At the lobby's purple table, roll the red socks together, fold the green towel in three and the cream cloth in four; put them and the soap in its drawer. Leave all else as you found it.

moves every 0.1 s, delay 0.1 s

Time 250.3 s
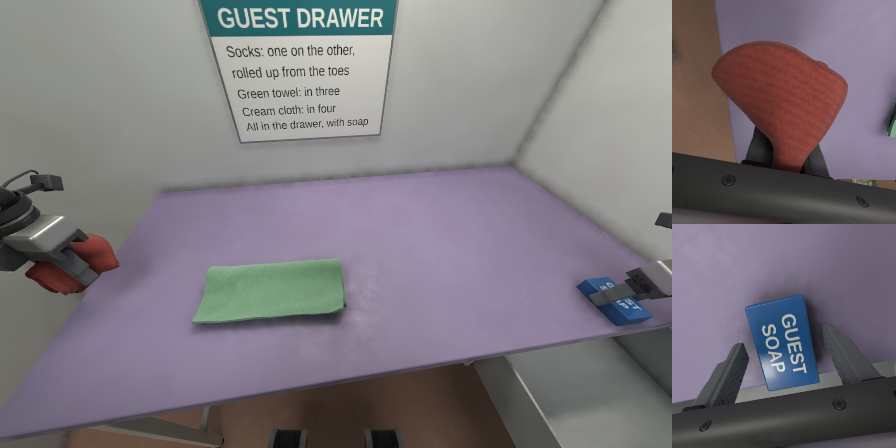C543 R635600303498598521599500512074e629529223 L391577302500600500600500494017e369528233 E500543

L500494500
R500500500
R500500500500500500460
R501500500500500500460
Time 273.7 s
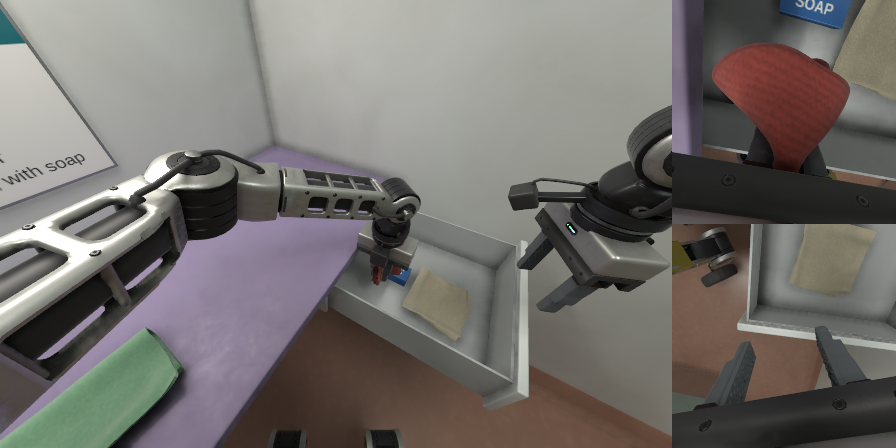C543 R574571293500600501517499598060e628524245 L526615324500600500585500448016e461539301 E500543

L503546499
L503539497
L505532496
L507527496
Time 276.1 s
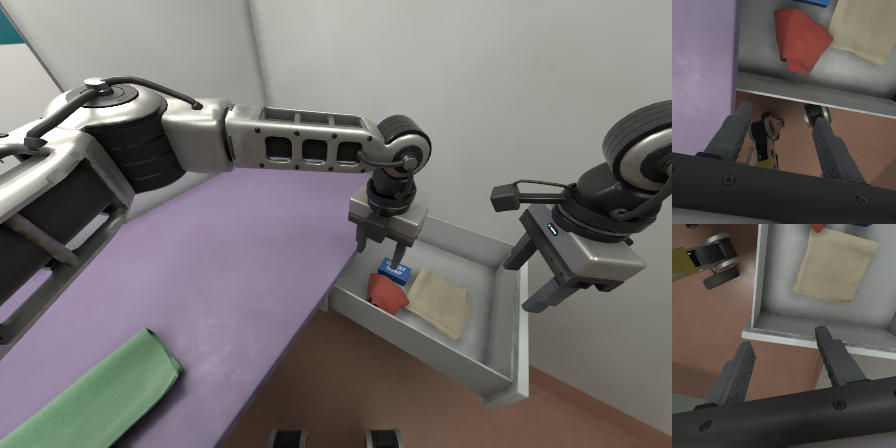C543 R565572294501600502514498599060e625523254 L515580315500600502580501440060e444518303 E500543

R459505505503496500500 L454498490502515502500
R457506506503496500500e476493543 L452501490502515502500
R456506506503495500500e472493543 L451502490502515502500
R456506506503495500500e470495541 L451503490502515502500
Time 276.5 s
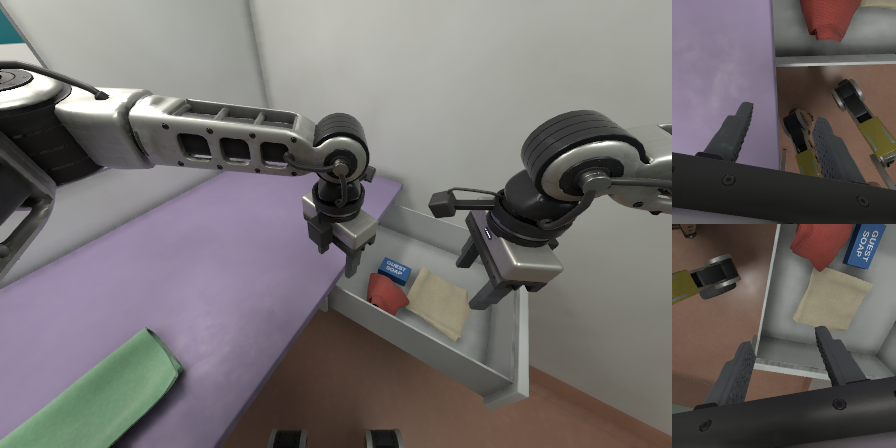C543 R546575297501600506508494600060e615520272 L494580310498600506564506424060e424516300 E500543

R456506506503496501500e466496539 L451503489502515502500e453497481
R455506507503496501500e463497536 L451502489502514502500e454497478
R456506506503495500500e461497533 L451502489502514502500
R456507506503495500500 L452502489502515502500
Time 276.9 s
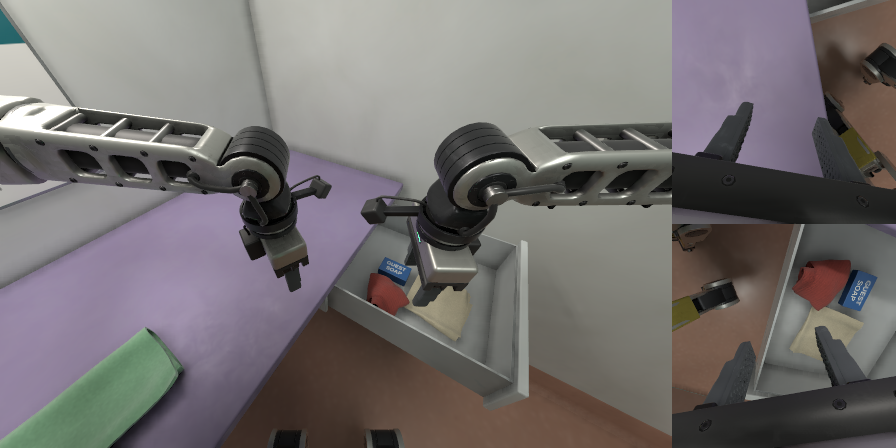C543 R527578299500599511501489599060e598519289 L472581305498599511545510411060e403516290 E500543

R456506506503496500500 L452502489502515502500
R456506507503496500500 L451502490502515502500
R456506507503495501500 L451502490502515502500
R456506506503495501500 L451502489502514502500
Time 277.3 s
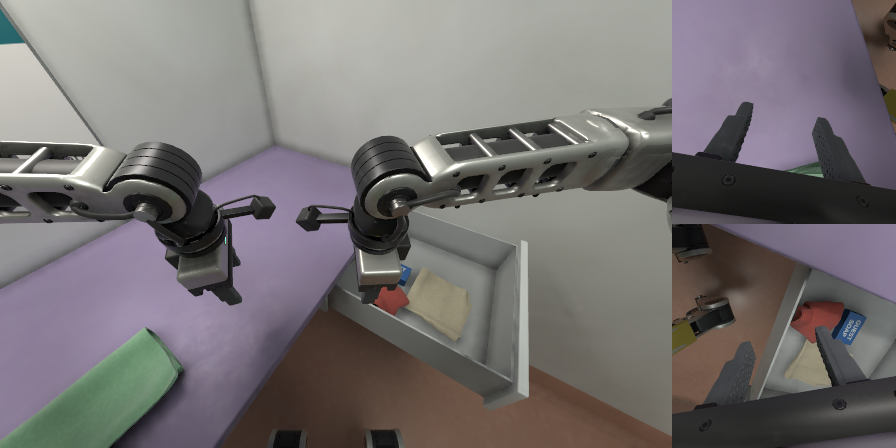C543 R507580302500599515494485599060e579520299 L451581301499599515523515404060e383519271 E500543

R459505505503496500500 L455502490502513502500
R475503503 L473501494502509502500
R492501501 L492500498
hold
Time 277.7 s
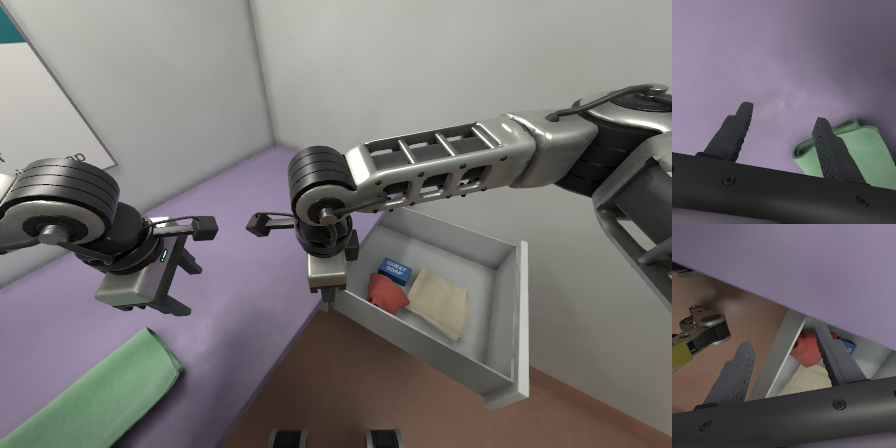C543 R496582304500599517490483598060e568521302 L438582298499598518510518402060e375523256 E500543

L500500500
R500500500
hold
B500500505
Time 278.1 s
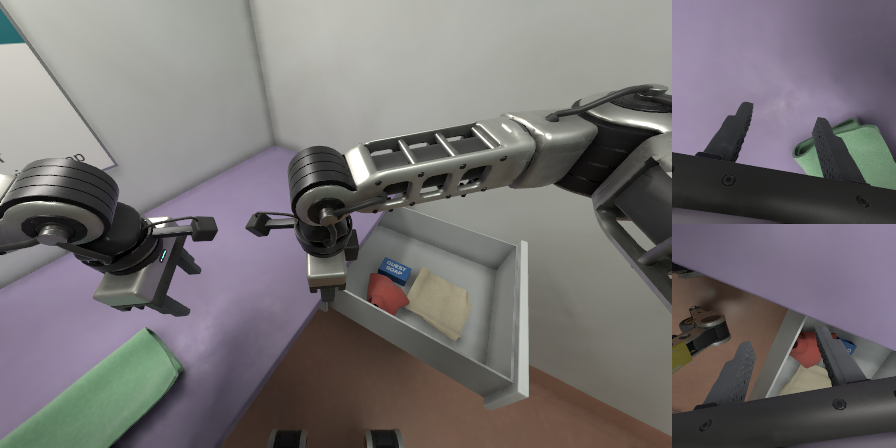C543 R495582304499598517490483598060e567521302 L438582298498598517510517402060e374523256 E500543

B500500515
B500500526
B500500536
R499500500 B500500545
